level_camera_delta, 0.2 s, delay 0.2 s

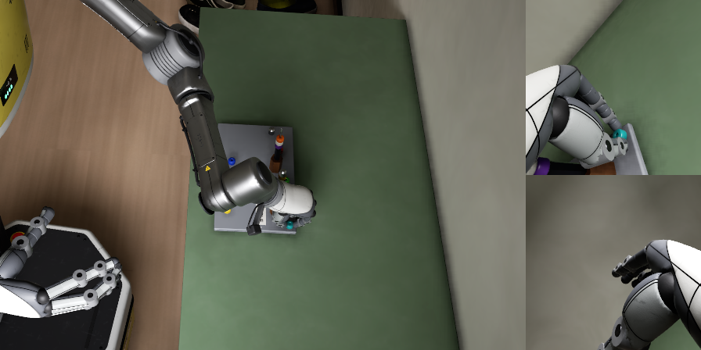R -166 886 533, 63 -7 77, 77 4 -63, 104, tips 9 -10 133, 25 112 135, 7 113 135, -11 113 131. L 183 1415 918, -2 98 21, -99 0 -12, 2, tips 16 -37 134, 18 -64 136, 7 -47 76, -11 -44 68. Base. Camera 1444, 7 80 59, 100 -9 0

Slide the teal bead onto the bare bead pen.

R500500500500500500500 L521458506500505500498t501489496i501512495m500500495r500499495 B500500500
